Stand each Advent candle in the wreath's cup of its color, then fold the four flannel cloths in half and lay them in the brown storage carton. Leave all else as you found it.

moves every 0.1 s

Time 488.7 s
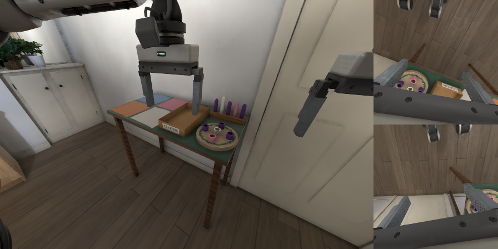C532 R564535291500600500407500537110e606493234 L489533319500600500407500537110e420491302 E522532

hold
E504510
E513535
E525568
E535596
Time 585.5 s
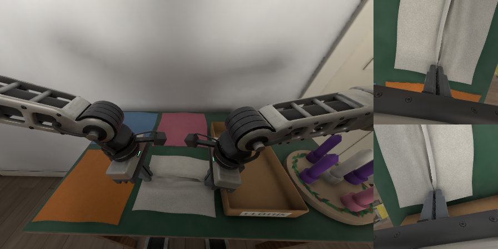C541 R513592290480598502507500600003e595528293 L470592293520598498492500400003e394509282 E500541

R500501500499500499497
hold
hold
R501501499500500500504
hold
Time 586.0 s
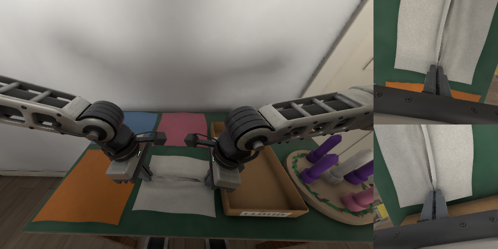C541 R513592290481598501507500600003e595528293 L470592293520598498492500400003e394509282 E500541

hold
R500502500
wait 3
R501498500 L500498500
R501494500 L500494500
R500488500e500490499 L500489499500499501500
R500484500e500486498 L499484499
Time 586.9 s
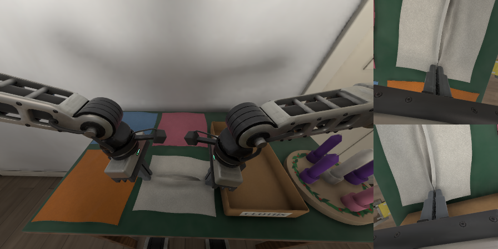C541 R514589290481598501507500600003e596526292 L470589293519598498493500400003e394508282 E500541

R500481500e501488498 L499481500
R501480500e502490497 L500480501
R501480501 L500479501
R500479502 L500479502
R500479502 L500479503
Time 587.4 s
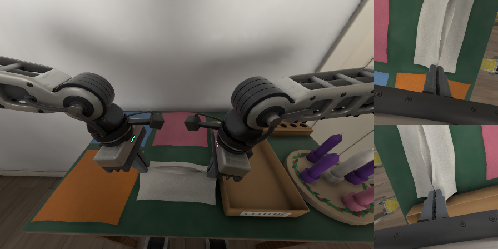C541 R514578290481598501507500600003e596520291 L470578293519598499493500400003e392503278 E500541

R500480503 L500480503
R500480503 L500480503e500491494
R500480503 L500480503e500490494
R501482504 L500482503
R500485504 L500486503
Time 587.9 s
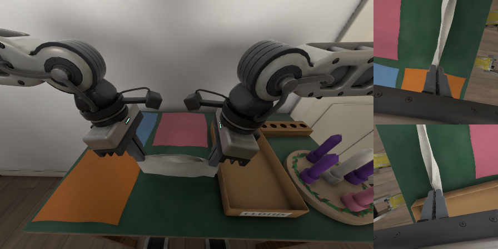C541 R514567292481598501507500600003e596515290 L470567295519598499493500400003e392500275 E500541

R500489503 L500490503
R500493502 L499493502
L499497501
L500499500
hold
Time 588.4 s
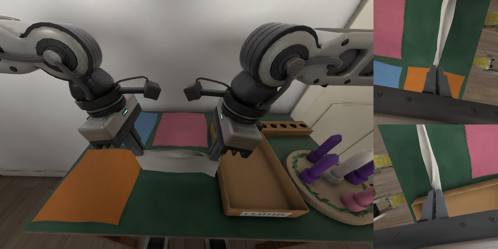C541 R514564293481598501507500600003e596514289 L470564296519598498493500400003e392499274 E500541

L500500500
hold
hold
hold
hold
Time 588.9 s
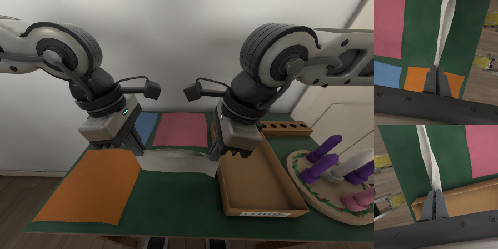C541 R514564293481598501507500600003e596514289 L470564296519598498493500400003e392499274 E500541

hold
hold
hold
hold
R500499499500502500500 L500499503500502500500
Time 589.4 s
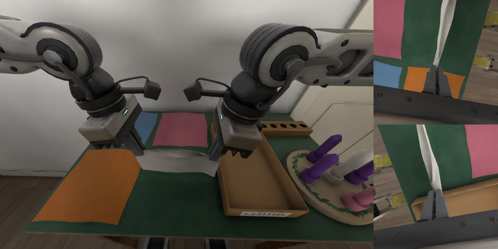C541 R514564293481598501507500600003e596514289 L470564296519598498493500400003e392499274 E500541

R499498498500505500500 L500498507500505500500
R498497498500508499500 L500498511500508500500
R498496498500510499500 L500497514500511500500
R497496497500513500500 L501496516500513500500
R496496496500514500500 L501496517500514500500
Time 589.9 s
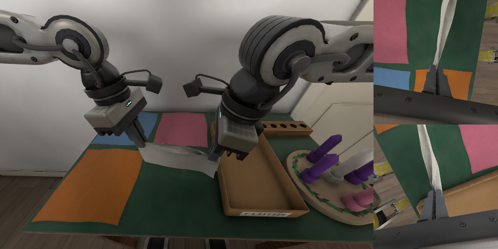C541 R513563291482598504523500597003e595511289 L470563302519598495477500403003e393501277 E500541

R495496497500515500500 L502496518501515500500
R495496497500515500500e493488500 L502496518501515500500
R494497497500515500500e492487500 L503497518500514501500
R494497497500514500500 L503497518500514501500
R494497498500514500500 L504497517500515500500
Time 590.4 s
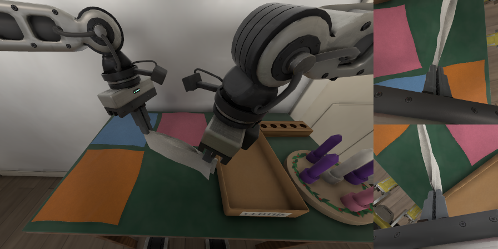C541 R510561290484598509549500587003e590505290 L472561311516598490451499413003e399502283 E500541

R493496498500515500500 L505496517500515500500e513499510
R492496498500515500500 L505496516501515500500
R491496499500515500500 L506496516501515500500
R490497500500515500500 L506497516500515500500
R490497500500515500500 L506497516500515500500
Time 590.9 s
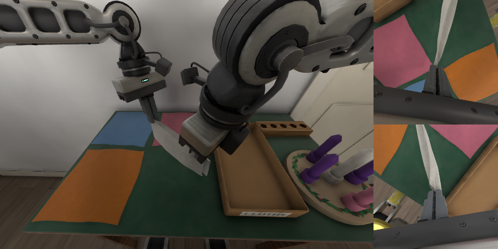C541 R505559289487598513571500570003e584500291 L474559320513598486429500430003e406503289 E500541

R490496500500514500500 L507496515501514500500
R490496500500514500500 L508496514501514500500
R490496501500515500500 L508497513500515500500
R490497502500515500500 L508497513500515500500
R489497502500515500500 L508497513500515500500
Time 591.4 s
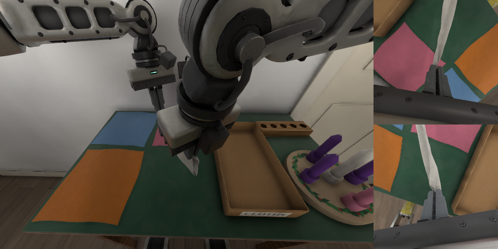C541 R500557290491598516588500548003e575495291 L479557328509598483412500452003e415505294 E500541

R489496502500514501500 L508496512500514500500
R490496503500512501500 L508497510500513500500
R491497503500511500500 L507497508501511500500
R493498502500508500500 L505498506501508500500
R496499501500505500500 L503499504500505500500
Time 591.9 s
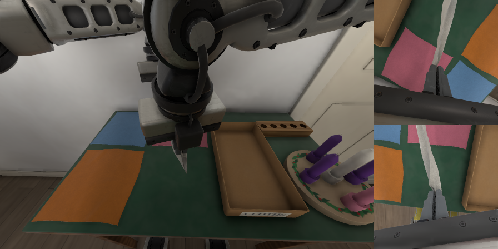C541 R495555291495598518596500528003e568491291 L482555333505598482404500472003e423506298 E500541

R498500500
R499500500500501500500 L501500501500501500500
hold
hold
hold
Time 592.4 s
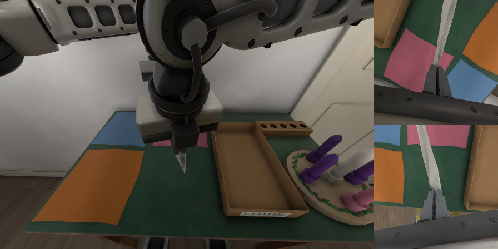C541 R494555291495598518597500526003e567491291 L483555333505598482403500474003e424506298 E500541

B500500497
B500500486
B500500468
R501500500 B500500451
L501500500 B500500441
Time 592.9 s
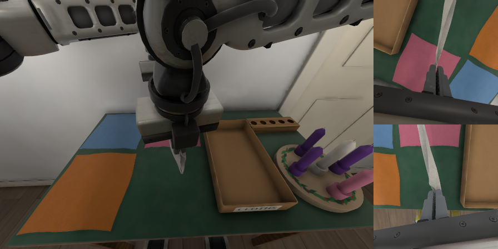C541 R494555291495598518597500526003e568491291 L483555333505598482403500474003e424506298 E500541

R501500500 B500500438
B500500442
B500500453
B500500470
B500500488
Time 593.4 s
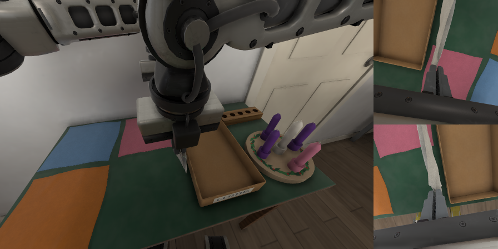C541 R494555291495598518596500526003e568491291 L483555333505598482403500474003e424506298 E500541

R499500500 L499500500
hold
hold
hold
hold
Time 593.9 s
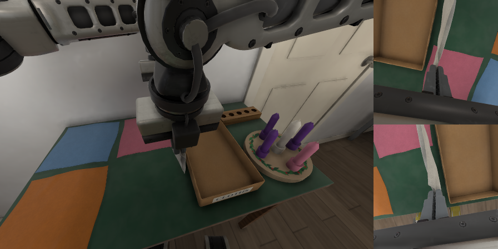C541 R494555291495598518597500526003e568491291 L483555333505598482403500474003e424506298 E500541

hold
hold
hold
hold
hold
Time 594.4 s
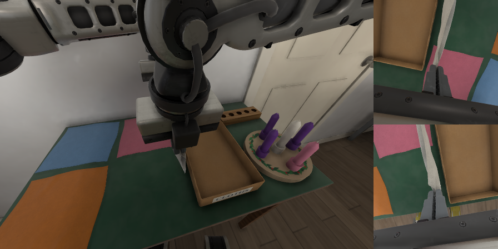C541 R494555291495598518596500526003e568491291 L483555333505598482403500474003e424506298 E500541

hold
hold
hold
hold
hold
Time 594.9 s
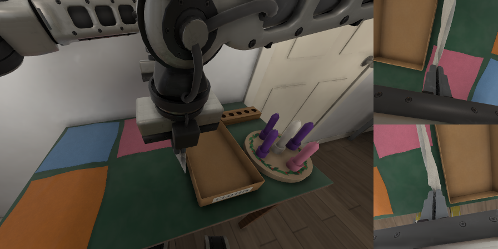C541 R494555291495598518596500526003e568491291 L483555333505598482403500474003e424506298 E500541

hold
hold
hold
hold
hold
hold
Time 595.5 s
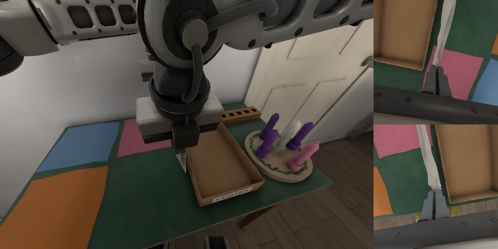C541 R494555291495598518596500526003e568491291 L483555333505598482403500474003e424506298 E500541

hold
hold
R504500499 L504500499
R508500498 L509500498
R514500497 L514500497
R518501497 L517501497
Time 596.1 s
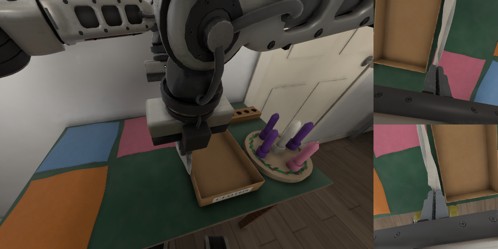C541 R498555290495598518597500526003e571491291 L487555332505598482403500474003e426506299 E500541

R521501496500501500500 L521501496
R522503496 L523503496500501500500
R519509496 L520509496
R515515497 L515515497
R509520499 L509520499
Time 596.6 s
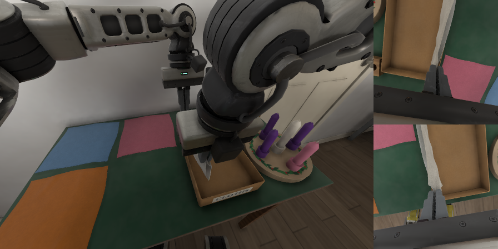C541 R508560288495598518597500526003e581494289 L497560331505598482403500475003e434508301 E500541

R504523500 L505523500
R503524501 L503524501
R506523501 L505523502
R511519503 L511519503
R516515504 L516516504
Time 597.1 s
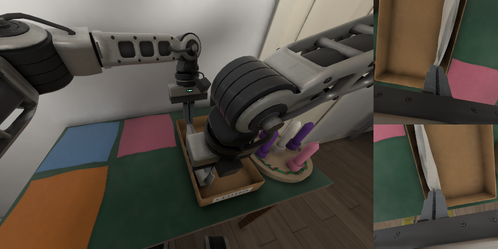C541 R512572289495598518597500526003e583500291 L501572331505598482403500475003e437514303 E500541

R519514505e519508494 L519514505
R519514505 L520514505
R519514505 L519514505
R519515505 L518515505e522507501
R518515505 L518515505
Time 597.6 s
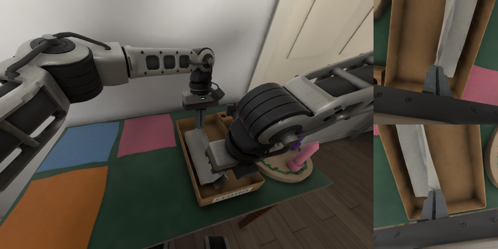C541 R522580292495598518597500526003e593506288 L511580334504598482403500475003e448519304 E500541

R518515504 L518515505
R518515504 L518516505
R518515505 L518516504
R516514505 L515514504
R513513503 L512512504
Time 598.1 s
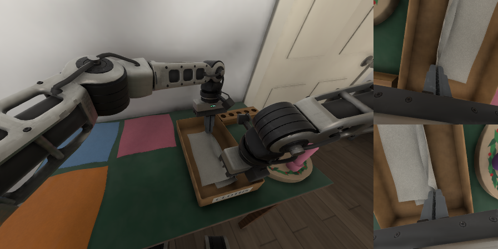C541 R531588294495598518597500526003e603513283 L520588337505598482403500475003e460525303 E500541

R508509502 L509509502
R505506501 L506506501
R503503501 L502503501
hold
L500501500
hold
L500500500
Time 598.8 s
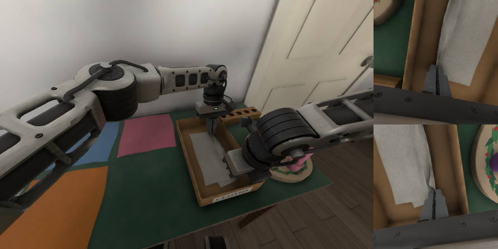C541 R533590295495598518597500526003e605515282 L522590337505598482403500475003e464528302 E500541

R501496500 L501496500
R502491500 L503491501
R504485501 L505485501
R505480501e506489489 L505480502
R506477501e506487487 L505477502
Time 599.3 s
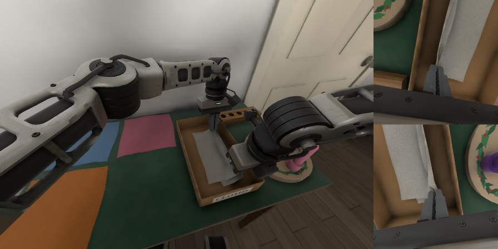C541 R535584295495598518597500526003e607512278 L524584338505598482403500475003e466525301 E500541

R506475502500501500500 L506475502
R506474502 L507474501499500500500
R506474501 L506474501
R506477502 L505477501
R505481502 L504480501
